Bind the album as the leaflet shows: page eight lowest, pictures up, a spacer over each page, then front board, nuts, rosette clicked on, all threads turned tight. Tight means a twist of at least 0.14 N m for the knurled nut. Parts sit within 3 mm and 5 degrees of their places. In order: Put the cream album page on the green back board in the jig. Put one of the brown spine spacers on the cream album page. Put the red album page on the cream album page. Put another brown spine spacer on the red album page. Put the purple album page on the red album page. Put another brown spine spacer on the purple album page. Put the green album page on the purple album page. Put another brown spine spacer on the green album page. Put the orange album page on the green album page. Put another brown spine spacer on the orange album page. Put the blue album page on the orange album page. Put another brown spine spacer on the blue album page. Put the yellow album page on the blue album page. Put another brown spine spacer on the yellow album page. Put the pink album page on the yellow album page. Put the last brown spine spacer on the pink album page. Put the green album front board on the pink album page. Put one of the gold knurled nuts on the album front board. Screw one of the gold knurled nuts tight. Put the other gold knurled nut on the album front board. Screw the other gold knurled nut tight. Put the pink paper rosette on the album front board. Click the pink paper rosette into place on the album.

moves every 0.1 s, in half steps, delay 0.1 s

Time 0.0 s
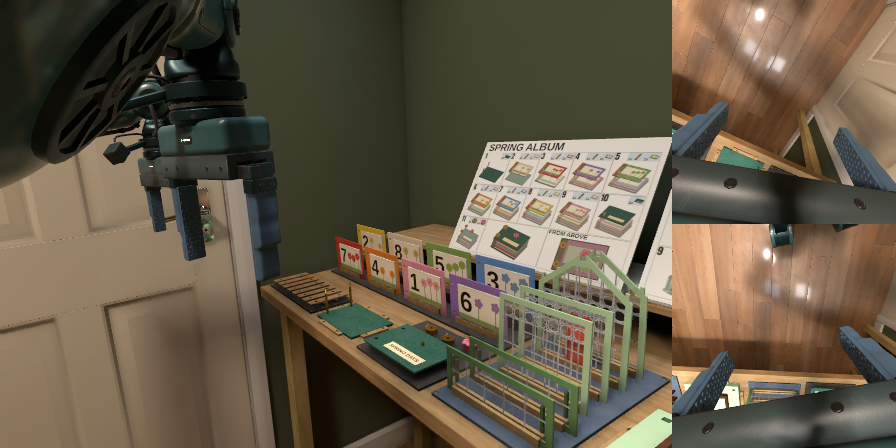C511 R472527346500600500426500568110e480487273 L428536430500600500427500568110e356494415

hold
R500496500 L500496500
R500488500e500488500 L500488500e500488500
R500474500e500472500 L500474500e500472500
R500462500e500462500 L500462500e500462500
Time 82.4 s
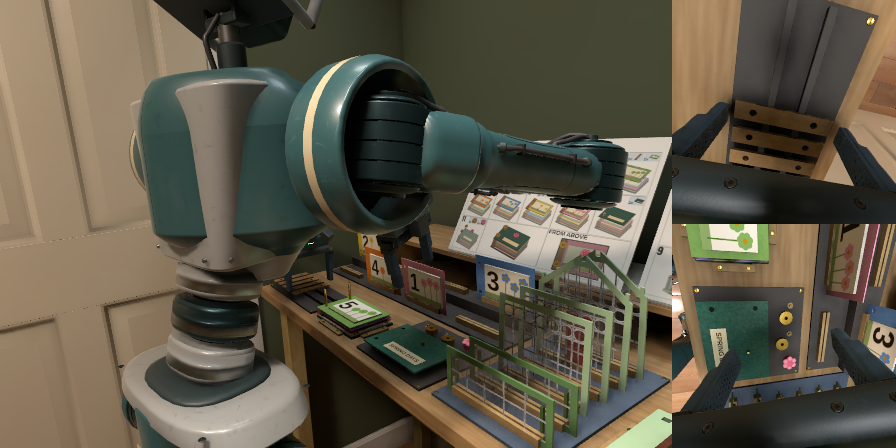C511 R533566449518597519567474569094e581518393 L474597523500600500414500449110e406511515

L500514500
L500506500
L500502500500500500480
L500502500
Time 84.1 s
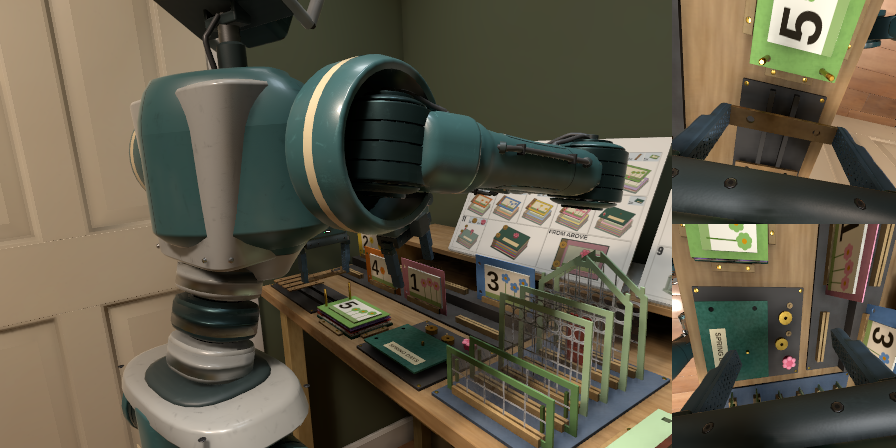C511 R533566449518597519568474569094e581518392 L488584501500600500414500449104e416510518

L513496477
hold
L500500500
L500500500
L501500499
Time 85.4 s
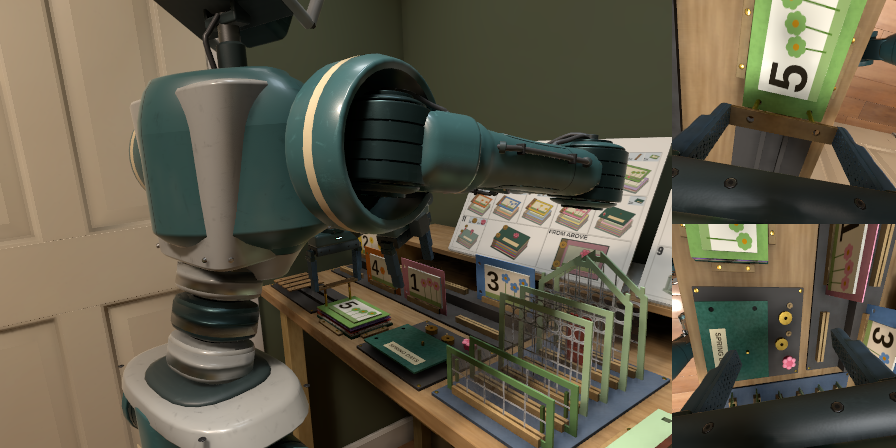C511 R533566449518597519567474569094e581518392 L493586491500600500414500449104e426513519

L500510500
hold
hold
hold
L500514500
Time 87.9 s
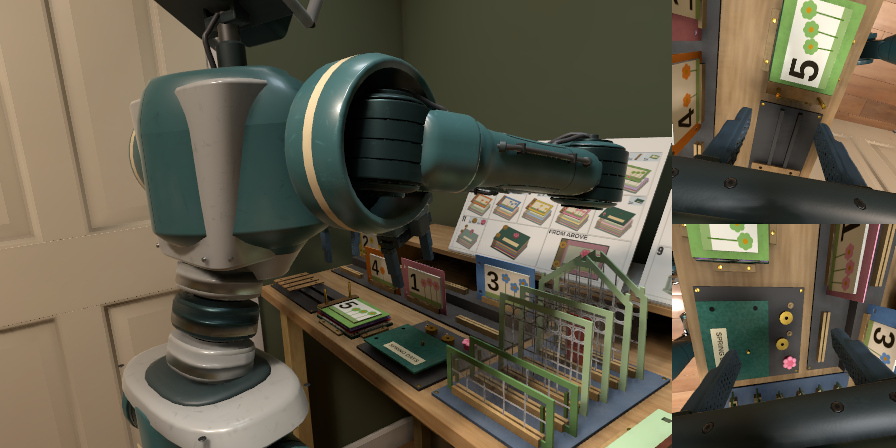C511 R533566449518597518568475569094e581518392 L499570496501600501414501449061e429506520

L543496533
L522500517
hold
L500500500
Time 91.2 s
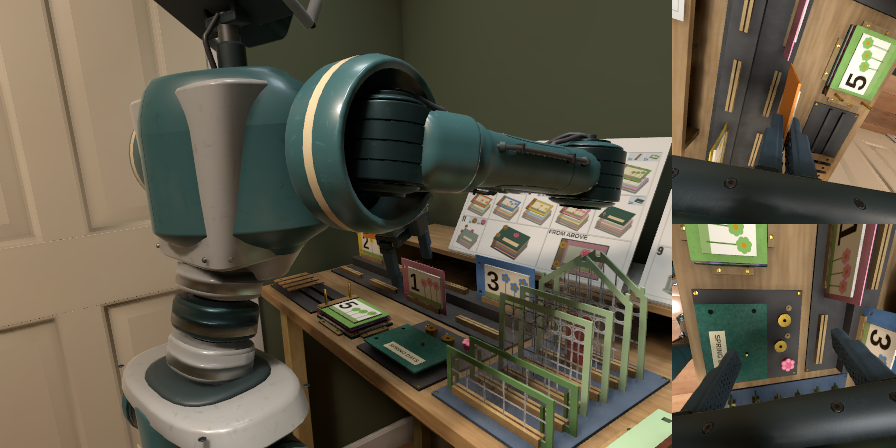C511 R532565451519596521566471569094e581518393 L525551512498600495420495440005e451499517

R481476545525488482500 L510498450480474517500
R479474551529486480500 L509498451480474517500
R476472554530484481500 L509498451480474517500
R476472554532484480500 L510498453481474518500
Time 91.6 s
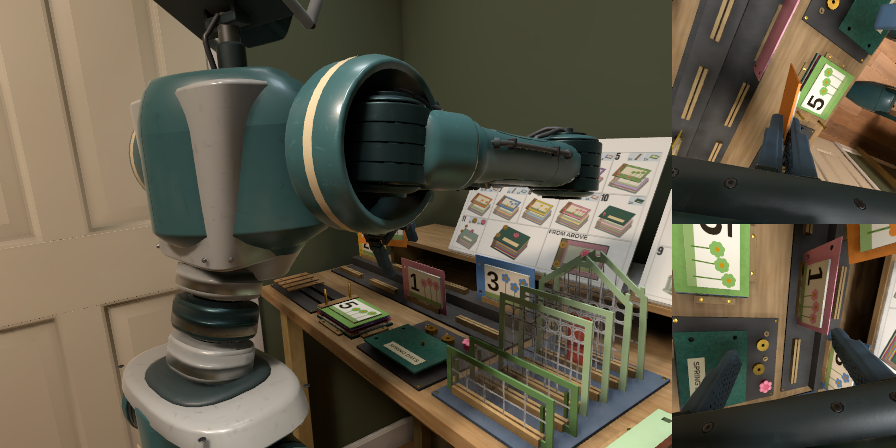C511 R528560461529587541554450567094e578516400 L527550502487597479435475428005e459499515

R476470554530484479500 L512498451481474518500
R475470555530484479500 L512496451481474515500
R475470555532484480500 L509496454482476514500
R476470551530486481500e478476531 L507496466486480512500
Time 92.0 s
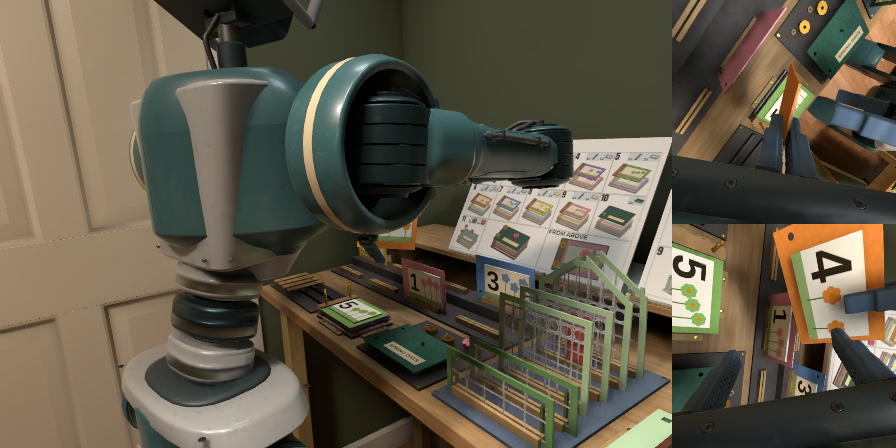C511 R522554473535569563537428559094e573513408 L530549491481591462454458422005e465501512

R478472545526488483500e476458532 L506498476491486510500
R481478536521490486500e483458525 L504500487495494506500
R486484525514492491500e484472518 L501500496
R494492513507496495500e492484509
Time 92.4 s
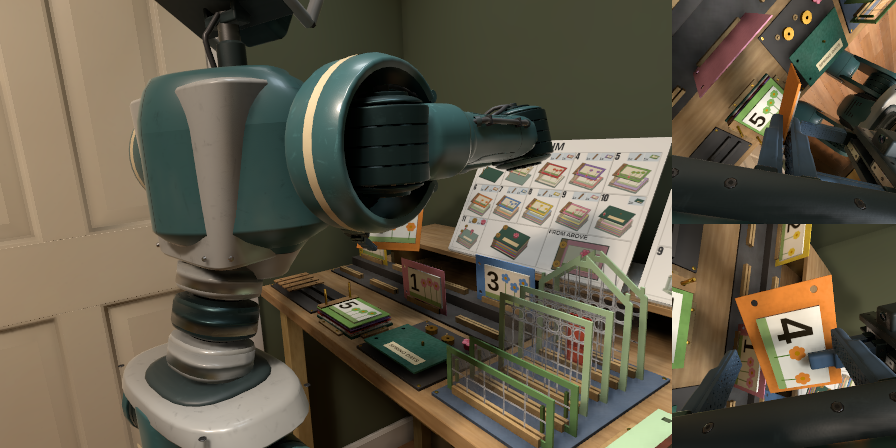C511 R518548482536552577523415547094e568505415 L531549486479587455464450421005e468503511

hold
hold
hold
R505506512503500500500
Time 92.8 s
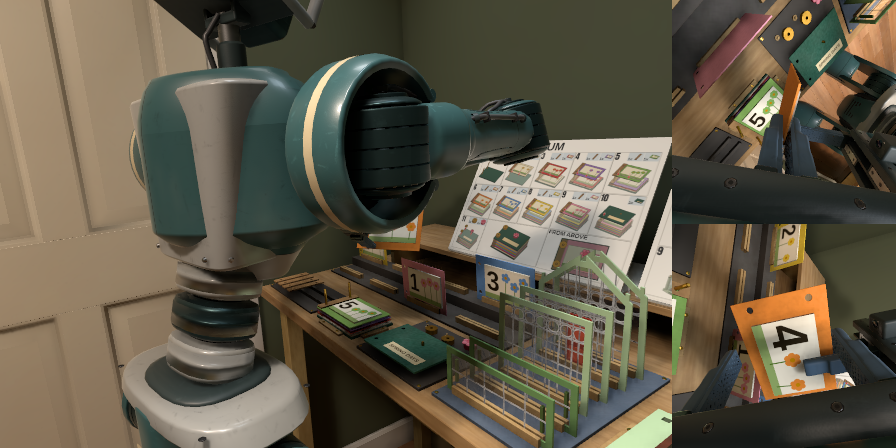C511 R517548483536550579521414546094e567503416 L531549486479587455464450421005e468503511

R510512522
R510514522
R508510518
R507508517
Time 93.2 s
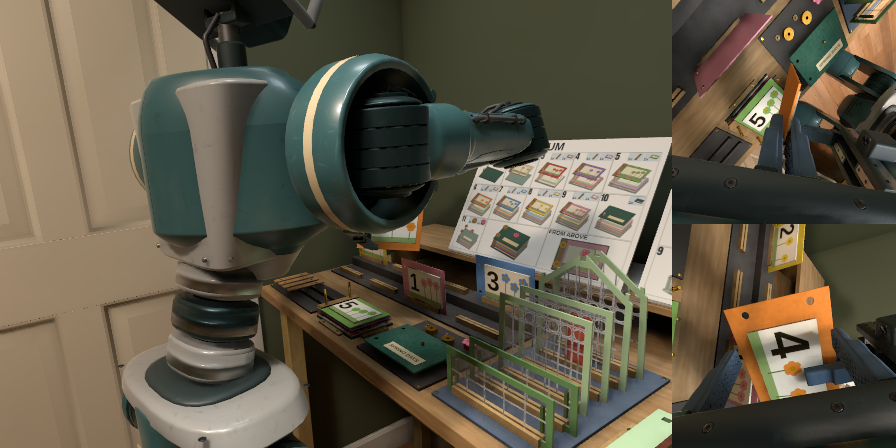C511 R519550487536549579521413545094e567505416 L531549486479587455464450421005e468503511

R505508512501500501460
R503504506500500500460
R501502501500500500460
R500500503500500500460
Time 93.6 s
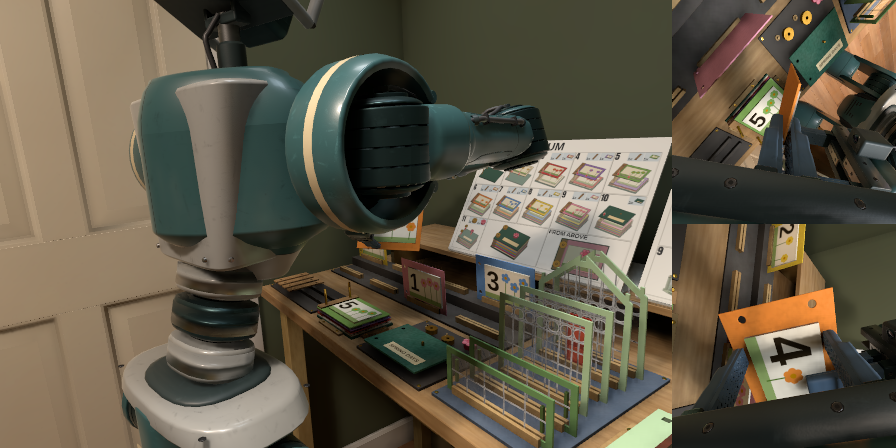C511 R520551489536549579521413544074e567505416 L531549486479587455464450421005e468503511

R500502500500500500460
R500502500500500500490
R500500500500500500490
R500500500500500500490
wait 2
L500498500500498500521
hold
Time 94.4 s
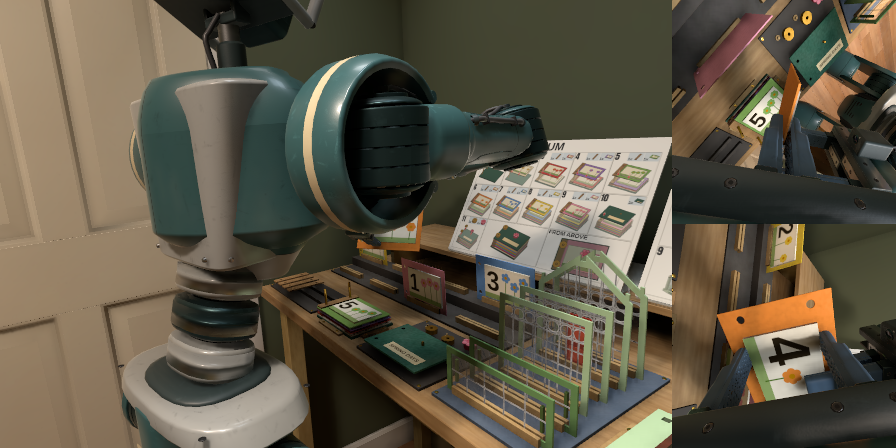C511 R520551489536549579521413544071e567505416 L531549486479587455464450421005e468503511

hold
L500496503
L505482510
L508466518
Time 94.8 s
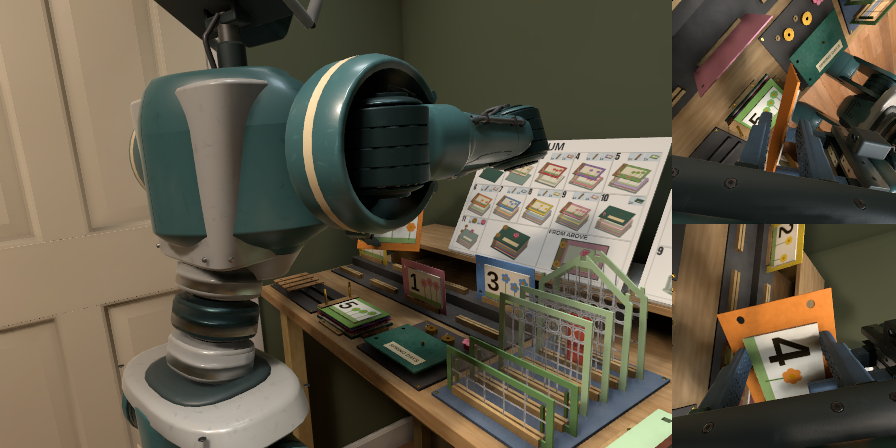C511 R520551489536549579521413544071e567505416 L531549487479587455465450421026e468503511

R500500500 L507450531501502499500
R500502500499500501500 L502446545503506497500e505460494
R497506497495504506500 L475476561510514492500e481462509
R493514493488508511500 L448512572515522489500e446482524
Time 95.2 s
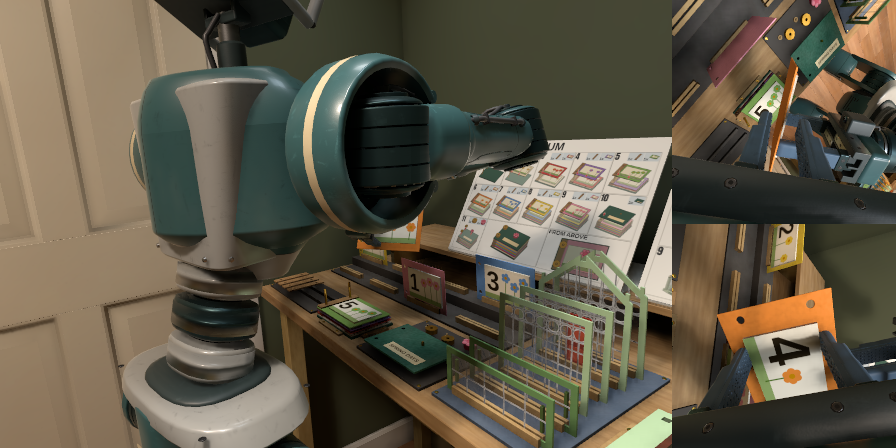C511 R520551489536549579522413544071e567505416 L532539494480587456462452421026e469497510

R484522491480514517500 L433530577519524488500e429496531
R481526488474518523500 L432534579521526486500e425502529
R479530484470520527500 L433536571519526488500e419504524
R479532484467520527500 L433540566516522488540
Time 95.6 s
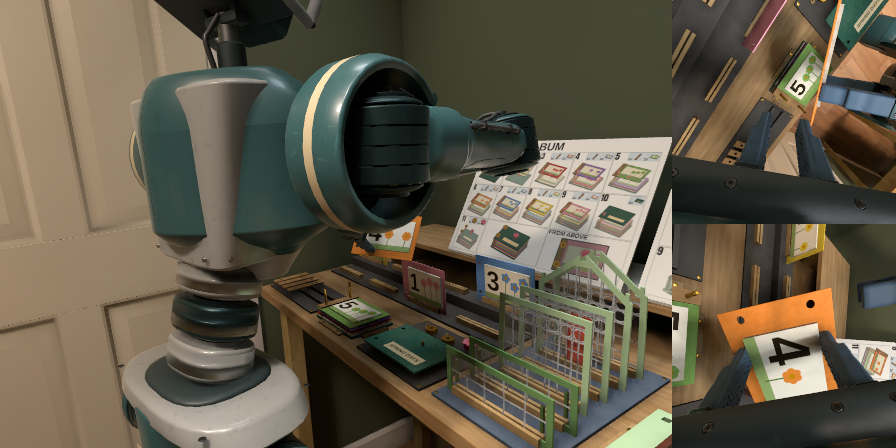C511 R517556487536564568537424553071e564508418 L519544510482594472445466424026e455495516

R479532484469520526500 L432548557515520489540
R476530481470520527500 L432554549515520489540
R476530481470522527500 L431560538512518489540
R475530483467520527500 L429564531508514491540
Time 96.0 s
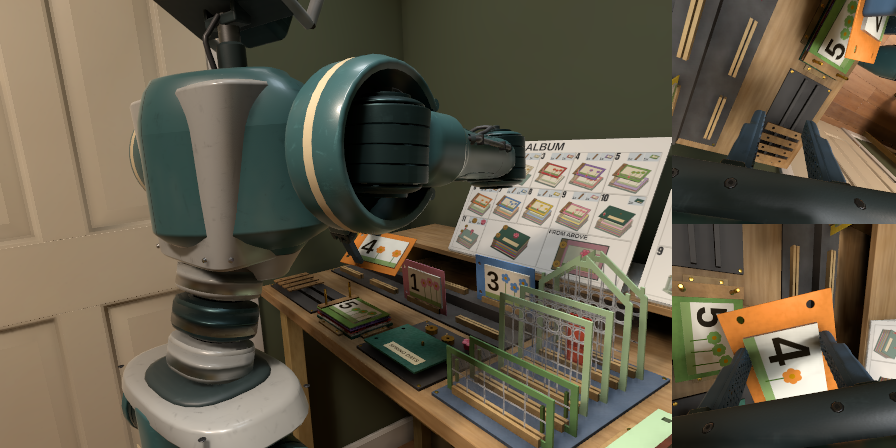C511 R512563484529585545559448561071e561514420 L504554523487598486430481431044e438498520

R475530483467520527500 L428568526507514493540
R475528483470520527500 L429572522507514493540
R474526482470520527500 L429572519507512493540
R475526483470520524500 L430572521507512493500
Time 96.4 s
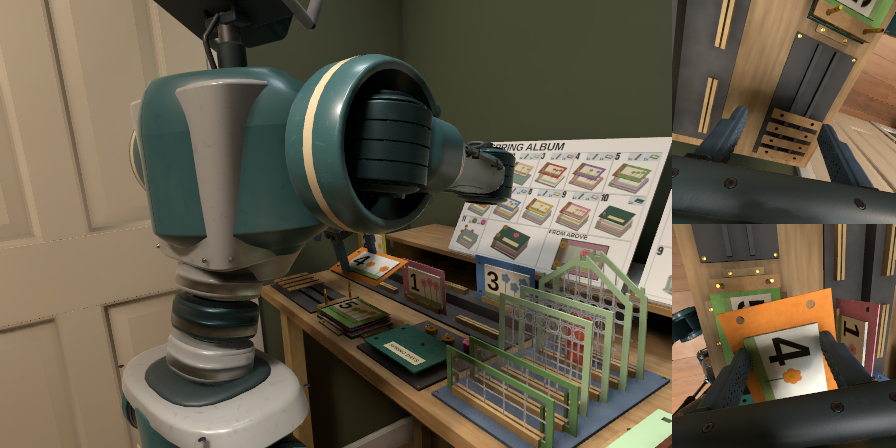C511 R507569480515597519577477560071e557520422 L488569528492599493422490439078e420504519

R477532493477516520500 L432570522505514491500
R482536502486510512500 L434564519505512491500
R486538509495504506500 L448550515505508494500
R489536512 L464536510504506496500
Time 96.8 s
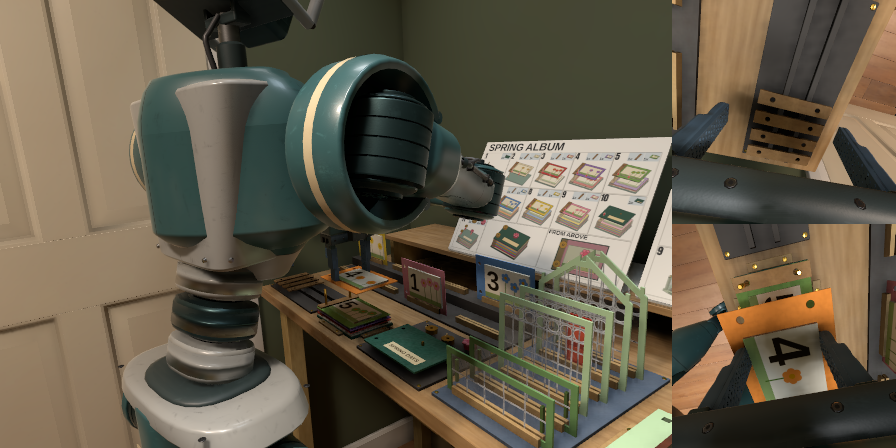C511 R502576478501600501585499552071e553526423 L473584533498600498416497446109e405508515

R496522510500500500500 L482518505
R499506504 L494506500
hold
hold
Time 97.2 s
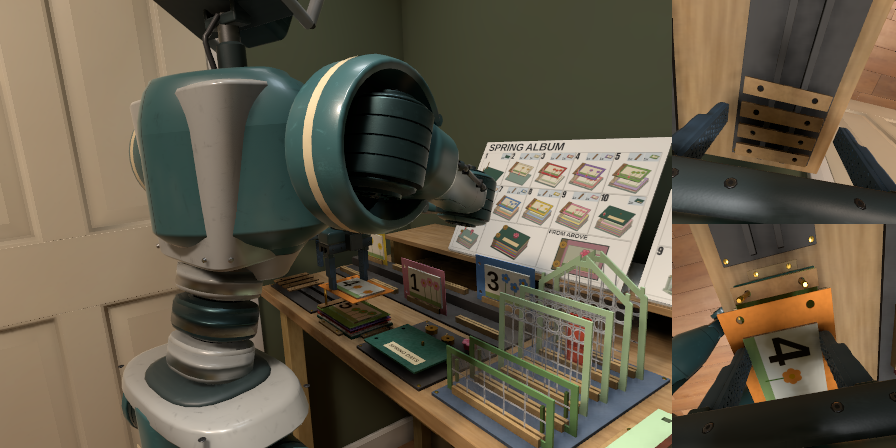C511 R501581480500600500586500552071e550528424 L468589534500600500414500449109e401509514

R495504509
R490508518
R490508518503500500500
R493506510
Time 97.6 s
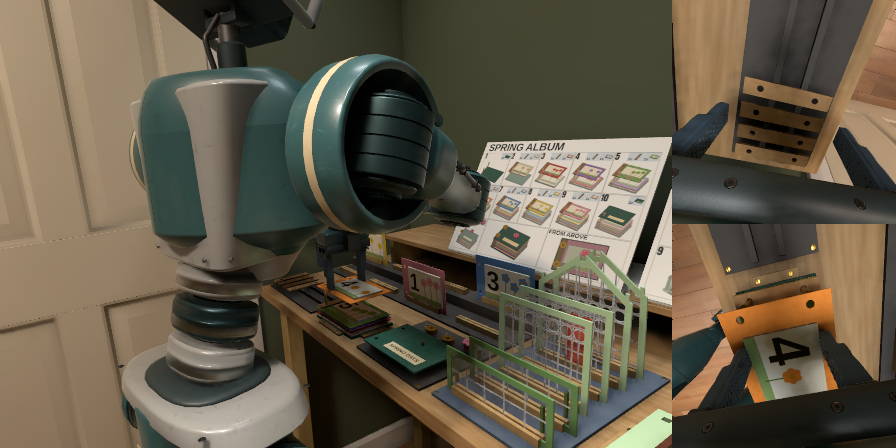C511 R499582482500600500586500551071e548528425 L468589534500600500414500448109e401509514

R499508504
R500510503
R500514500
R500514500
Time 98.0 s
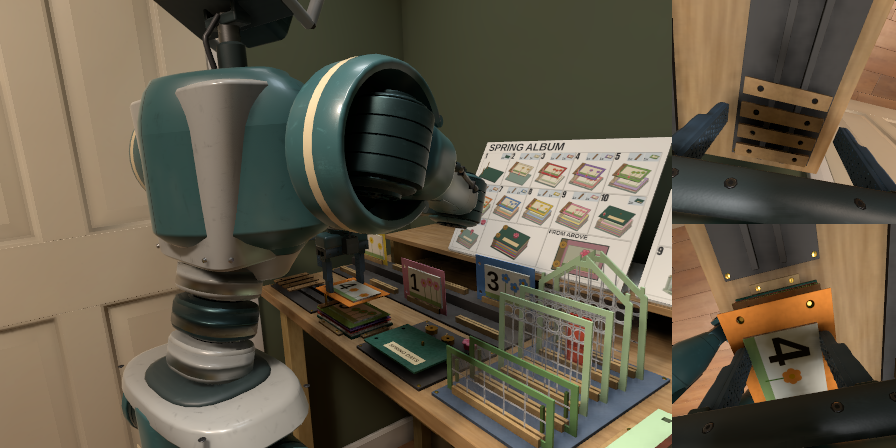C511 R499584483500600501586499551071e547529425 L468589534500600500414500448109e401509514

R500510500
hold
hold
hold
R500512500
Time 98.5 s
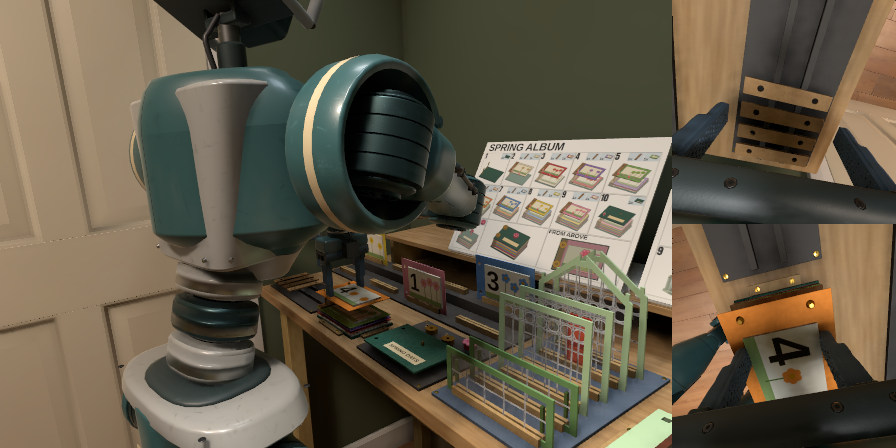C511 R498586483500600501586499552071e547530425 L468589534500600500414500448109e401509514

R500526500
R500530500
R501528499
R500522500
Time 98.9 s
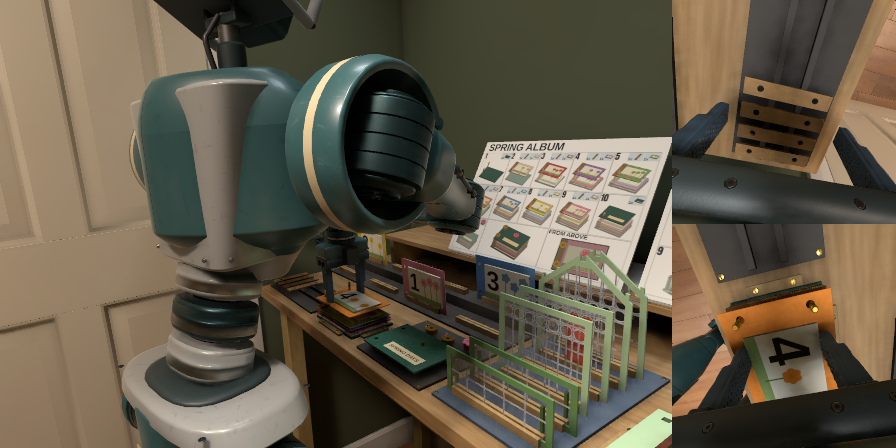C511 R498590483500600501586500552071e546532425 L468589534500600500414500448109e401509514

R500516500
R500508500
R500502500499500499515
hold
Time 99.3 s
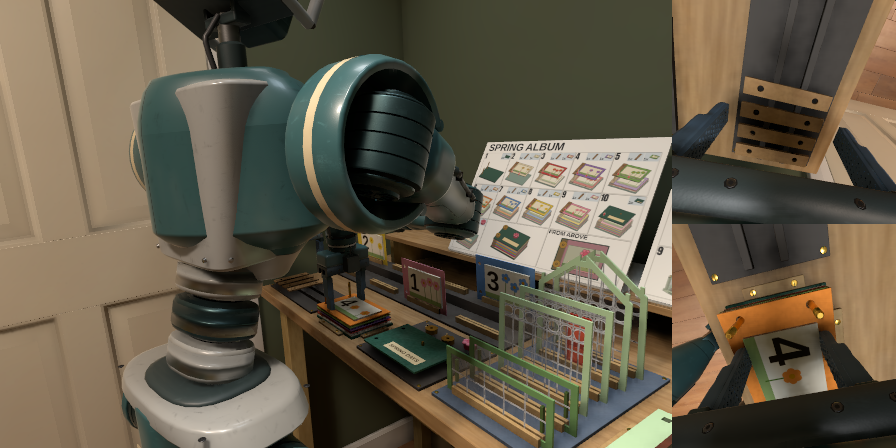C511 R498594483500600501586500551071e546533424 L468589534500600500414500448109e401509514

hold
hold
R500498500
R500482500
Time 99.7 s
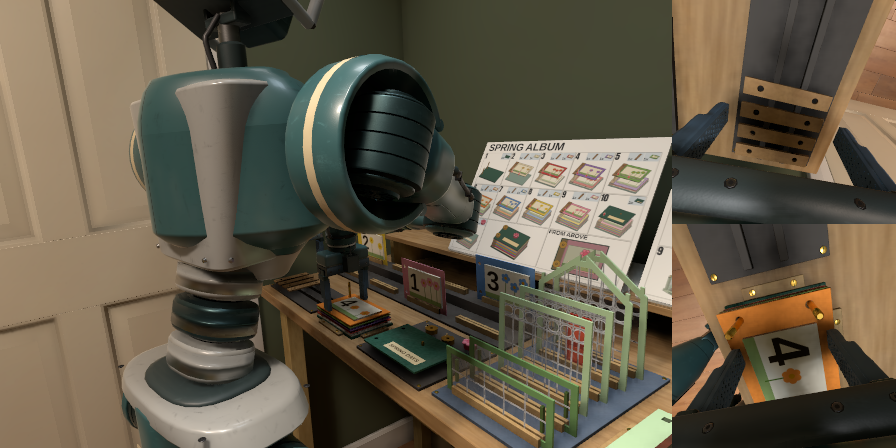C511 R498594483501600500586499551086e545533425 L468589534500600500414500448109e401509514

R501462499500500500508 L501500499
R509444490 L505504491
R522434479500498500500 L509508484
R540444458500496500500e555484472 L509508481
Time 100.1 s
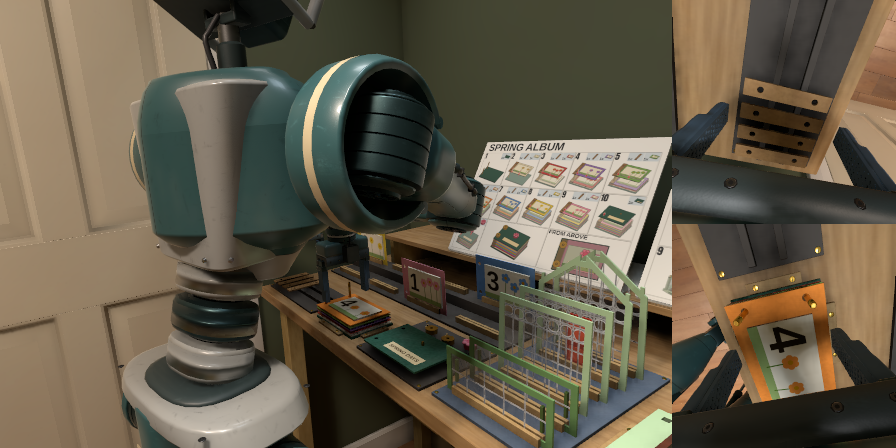C511 R499586482501600501586499552094e548530425 L469589533500600500414500448109e401509514

R558458442500494500500e570494452 L509508481500502500500
R566464433499494501500 L506504487
R566464430499494501500
R566464430499494499500 L500500500
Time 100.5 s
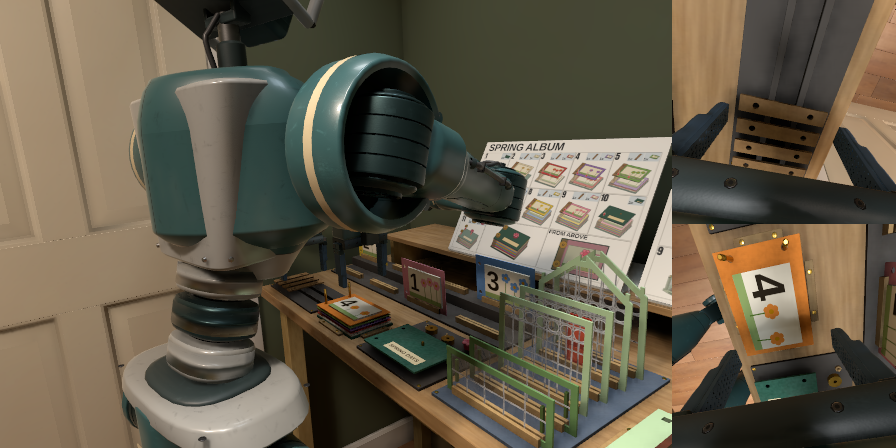C511 R510576471500600501584499555094e562527416 L470591530500600500414500449109e402509514

R566464430499494499500
R567462431497494500500
R567464431497494500500
R566464433499494501500
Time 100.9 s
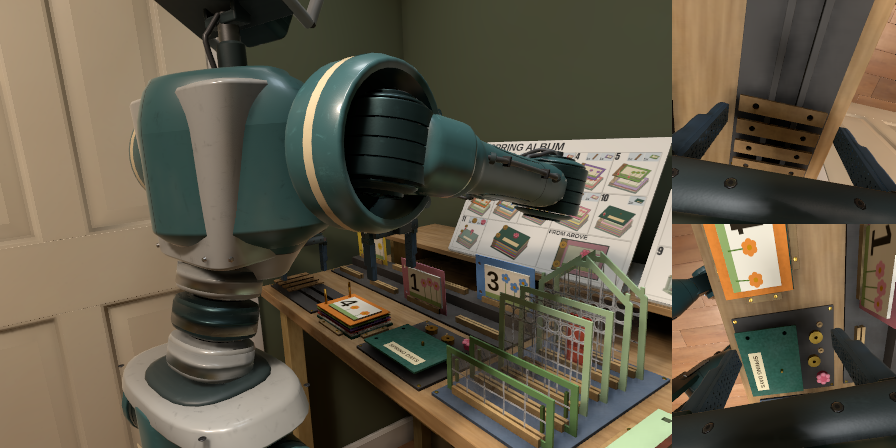C511 R525567456500600501581499559094e576523401 L470591530500600500414500449109e402509514

R560466436499494501500
R536480460
R512494487
hold
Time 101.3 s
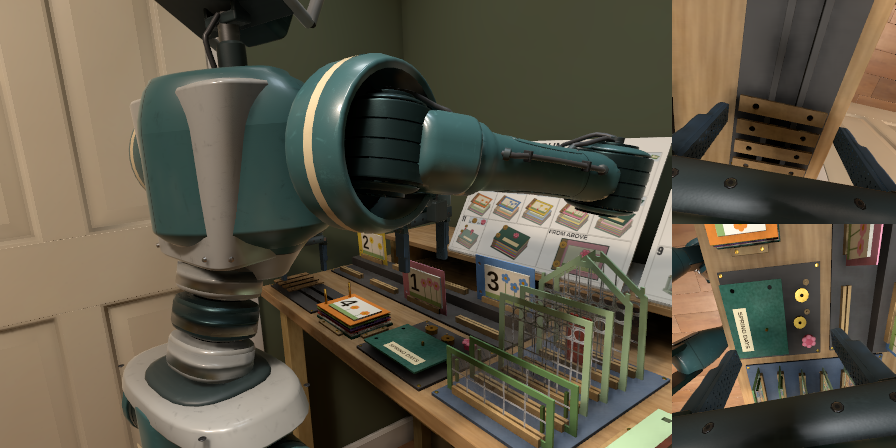C511 R537561443500600501579500562094e584519385 L471591530500600500414500449109e403509514

R500500503499500499500
hold
R501500499 L500502500
R511494488500498500500 L501516501
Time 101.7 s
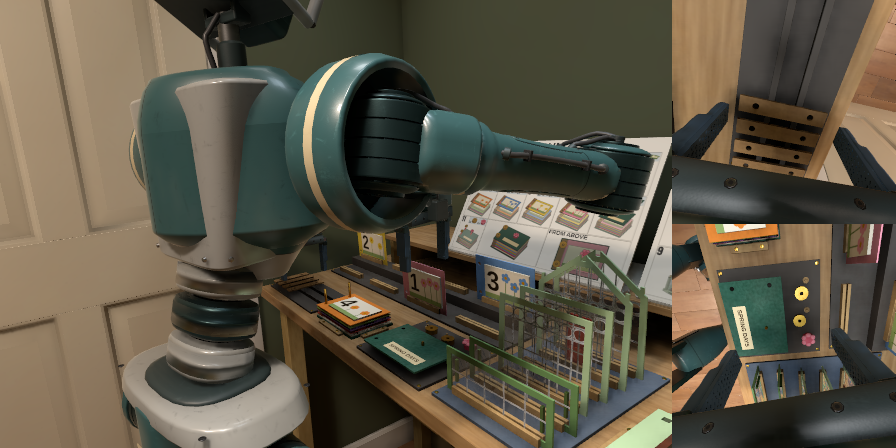C511 R537561443500600500579500562094e584519386 L470591530500600500414500449109e402509514

R524488476 L501528501
R540478461500496500500 L500532500
R551472446 L500530500e510502504
R558468439500494500500 L500524500
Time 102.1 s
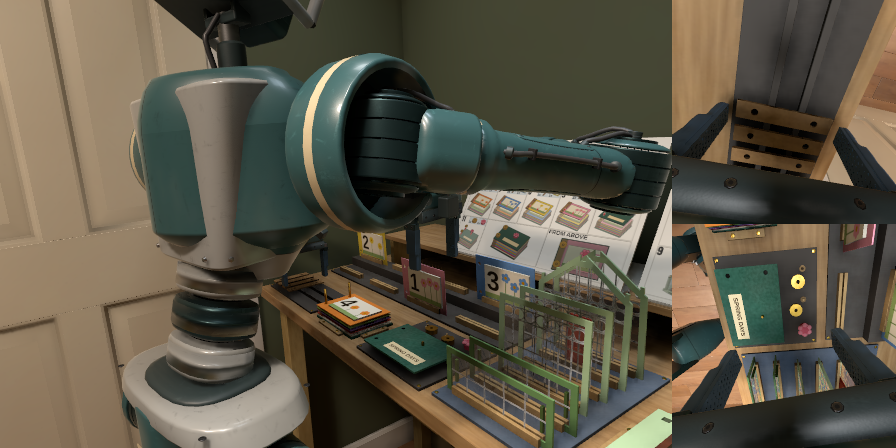C511 R542558438500600500577500563094e586517379 L471596530500600500414500449109e404511515

R560466436500494500500 L500514500
R560464436499494501500 L500508500
R563464436497494500500 L500502500501500501481
R563466436499494499500 L500502500
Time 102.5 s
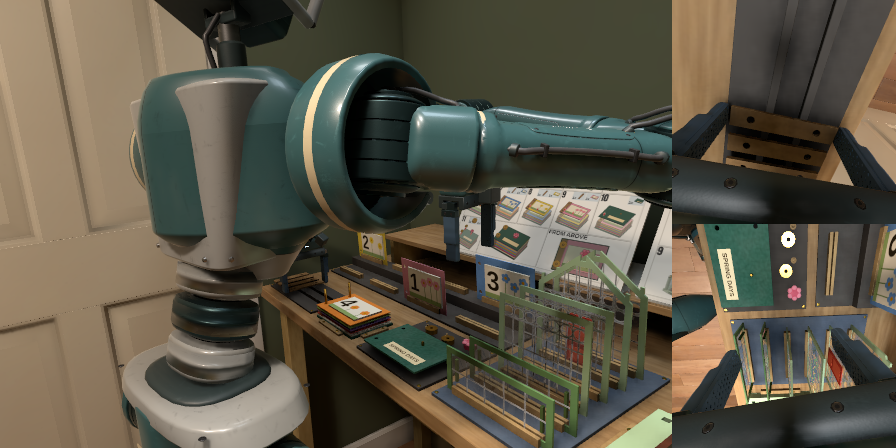C511 R555550424500600501575500567094e589512359 L471600530500600500414500449109e405511515

R560466436500494500500
R558466439500494500500
R555470445 L500500500
R544476457499496499500 L500484500
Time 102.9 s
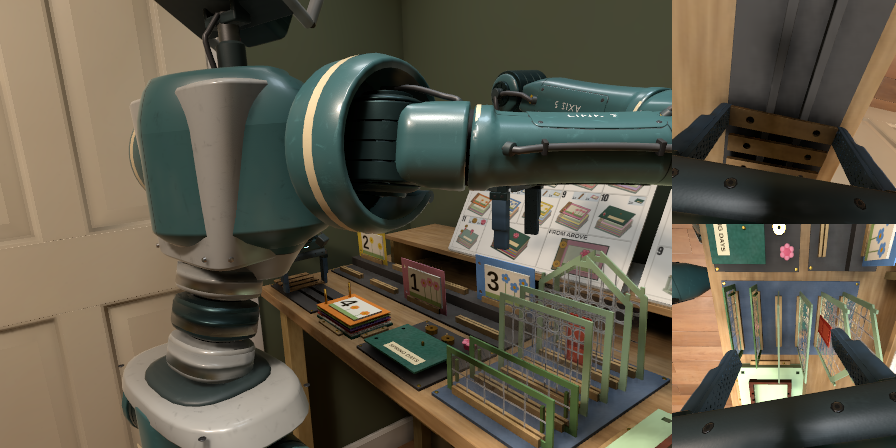C511 R568543410500600501571500570094e586508339 L471600530500600500414500449104e406511515

R531484469 L500462497
R515492484 L506446487
L516444474
L530460452
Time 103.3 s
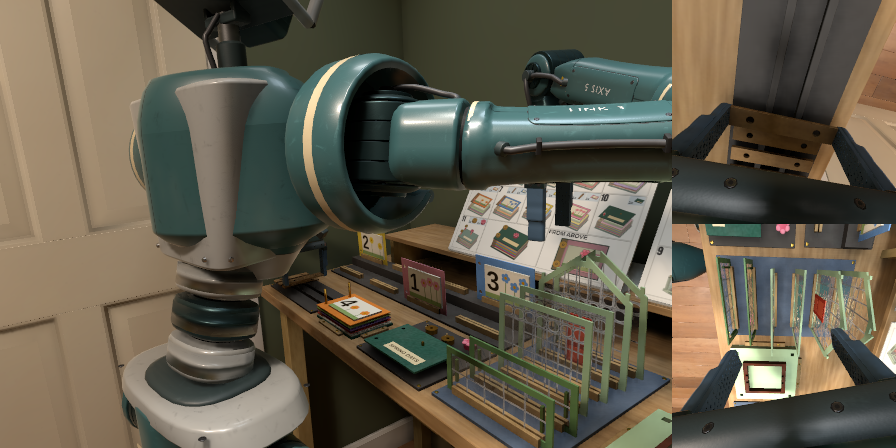C511 R575539403500600500570499572094e583506331 L471592529500600500414500449104e404509515

L540478431
R500500500 L547486421500500500500
L548488420
L547488421e549498514
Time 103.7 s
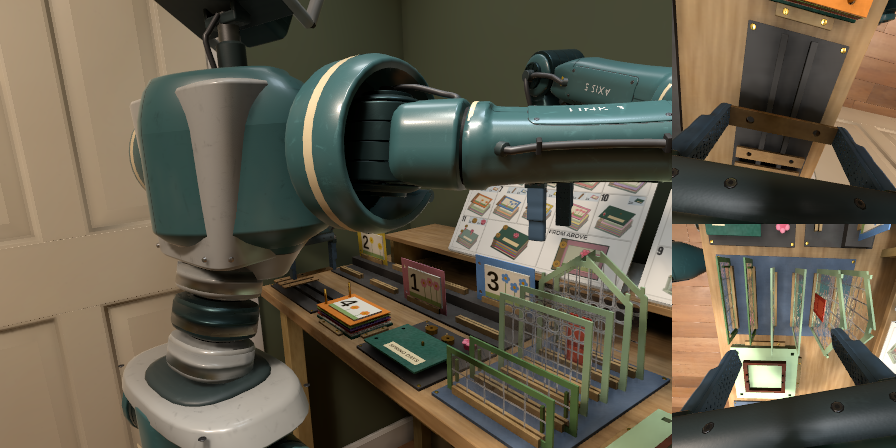C511 R575539403500600500570500571094e583506331 L479586515500600500414500449104e408509516

L544488424
L535490440
L523494456
L513496477
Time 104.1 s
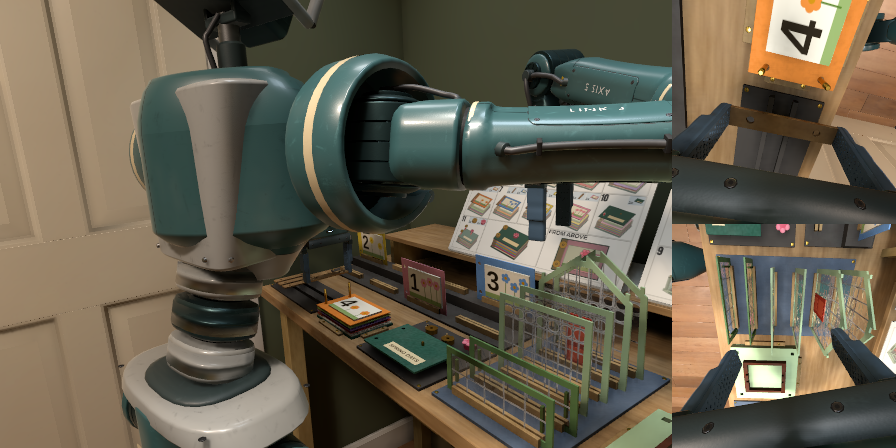C511 R575539403500600500570500571094e584506331 L488583499499600501414500449104e419509519

hold
hold
hold
L509506487
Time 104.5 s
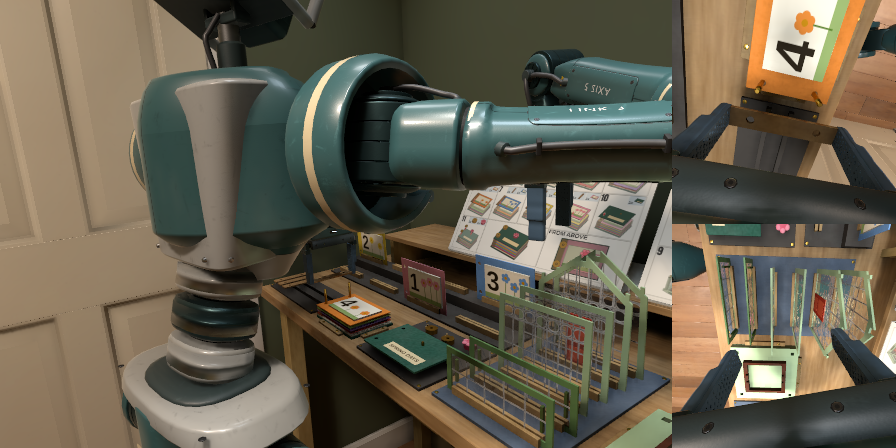C511 R575539403500600500570500571094e584506331 L490583496500600500414500449104e422510519

L516510474500498500500
L514508475
L509506484
L505508491
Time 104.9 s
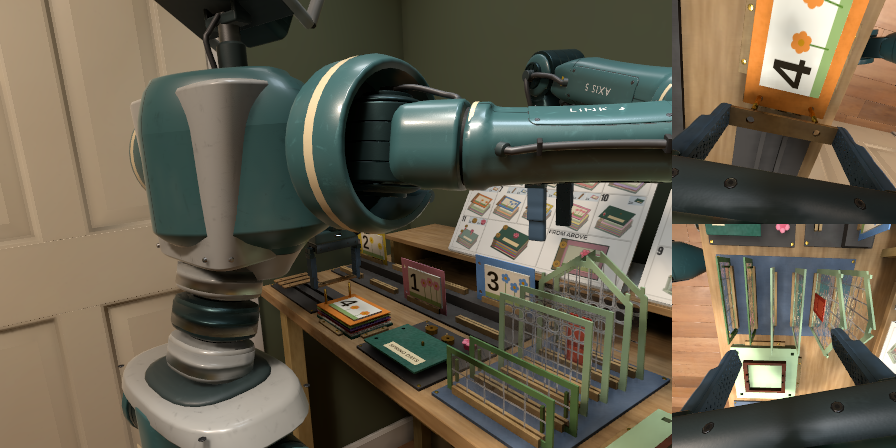C511 R575539403500600500570500571094e584506331 L493585492500600500414500448104e426511519

L503510497
L500514500
L499516501
hold
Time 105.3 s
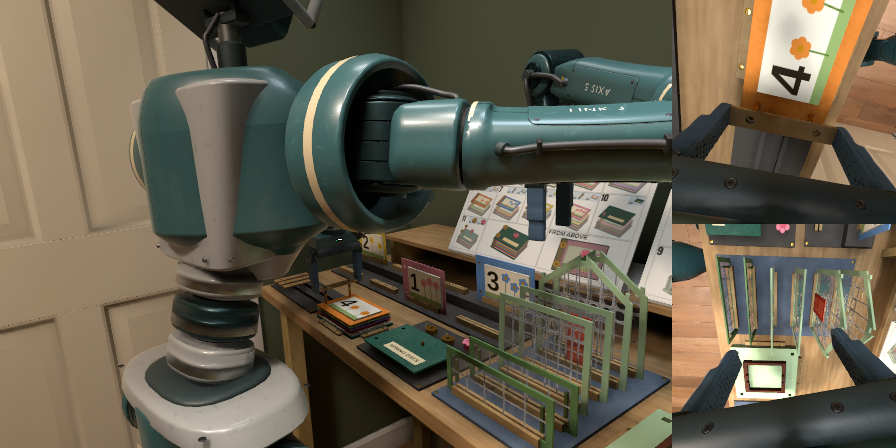C511 R575539403500600500570500571094e584506331 L493587491499600500414500448104e427512519

L500502500
hold
hold
L500520500
R501500501499500501500 L500538500
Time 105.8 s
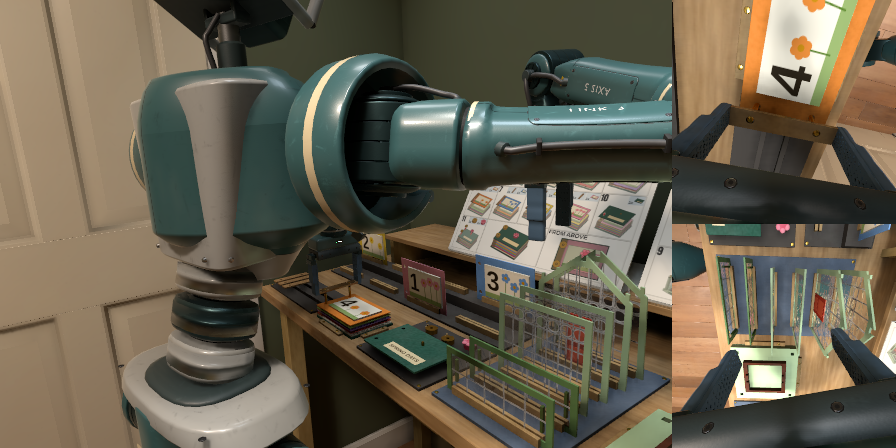C511 R575539403500600500570500571094e584506331 L493588491500600500414500448104e427513519

L500538500
R500500500 L503526500
L500514500
L500504500501500499510
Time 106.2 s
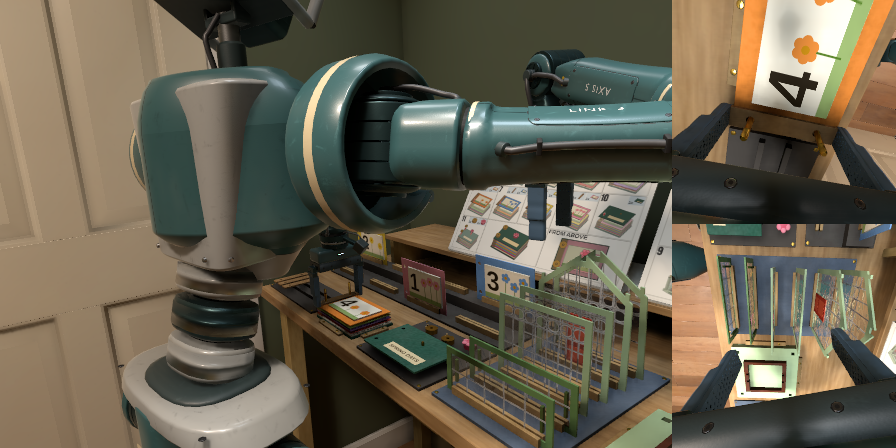C511 R575539403500600500570500571094e584506332 L493595491499600500414499448104e429516519

hold
L496500499
L496482499
L500460497500500500460
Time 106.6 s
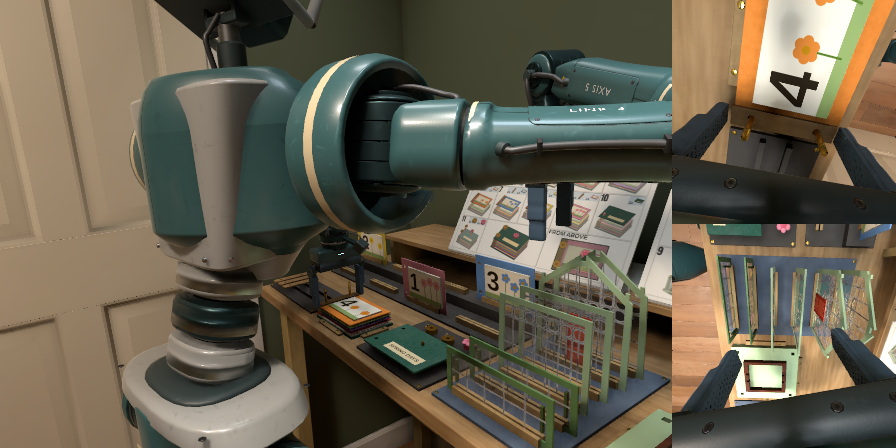C511 R575539403500600500570500571094e584506331 L493595491500600500414500448110e428516519

L511438488500500500460e506468505
L523426475500500500460
L538426458500500500460
L550432445499502499460
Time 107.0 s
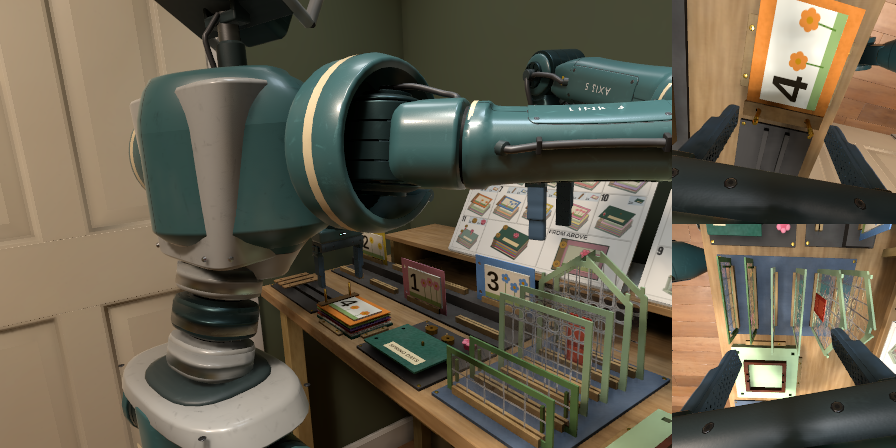C511 R575539403500600500570500571094e584506331 L497581487500600500414500448085e430511520

L561444439497502497460
L569456441494500497460
L579468445491500495467
L588478447490500491500e577496480
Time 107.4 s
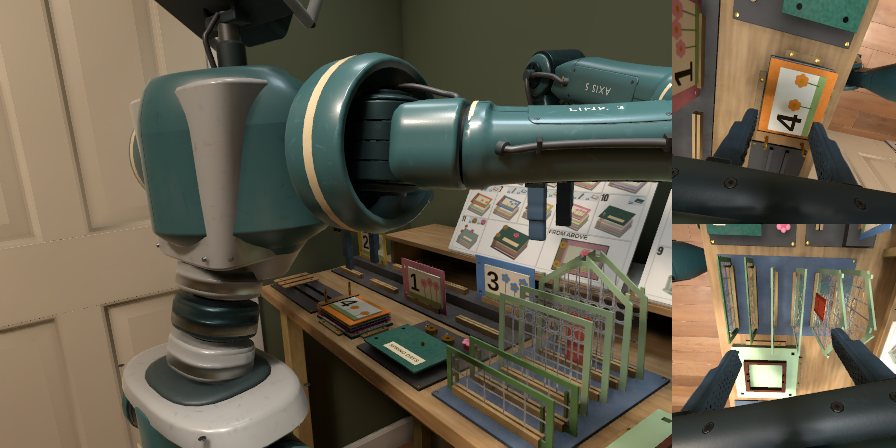C511 R575539403500600500570500571094e584506331 L511569475502600498414500449049e446507518

L594486447488500489500e575498476
L597490450487500491500
L597490450485500489500
L597490450487500488500
